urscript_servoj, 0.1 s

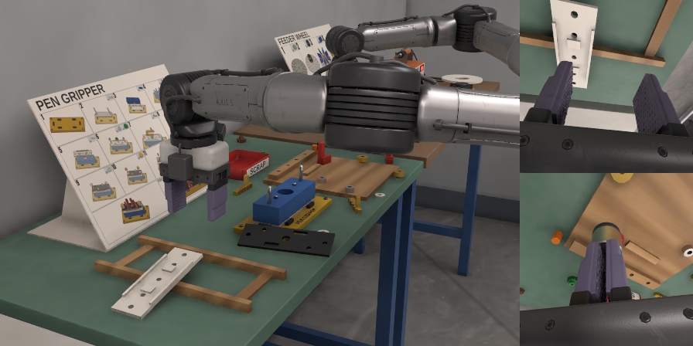R joints 113 76 -116 103 94 -86 -1, 457 -481 132, 0 -1 -100, -45 89 -1, 5. L joints 100 27 -106 71 102 -83 114, 643 188 138, 0 0 -100, -95 31 1, 62. Torso joints 286. Base. Camera 379 1118 518, 16 -93 -32, -99 -17 0
servoj([1.9770, 1.3335, -2.0228, 1.8052, 1.6410, -1.4998, -0.0215]) # right
rq_move(242) # right
servoj([1.7473, 0.4781, -1.8458, 1.2419, 1.7830, -1.4473, 1.9849]) # left
rq_move(87) # left
set_torso([0.286])
set_base([0.000, 0.000, 0.0000])

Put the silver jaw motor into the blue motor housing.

servoj([1.9780, 1.2322, -2.0287, 1.8518, 1.6744, -1.4704, 0.1136]) # right
rq_move(254) # right
set_base([0.000, 0.000, -0.0003])
